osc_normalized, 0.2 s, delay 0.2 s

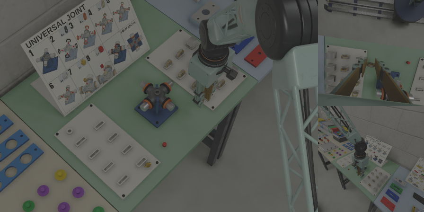R 696 -466 81, 1 -1 -100, 0 100 -1, 31. Base. Camera 293 255 1359, 33 -40 -86, -74 -68 3

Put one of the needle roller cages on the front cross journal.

[0.037, 0.202, 0.048, 0.000, 0.000, 0.000, 0.76, 0.000, 0.000, 0.000]
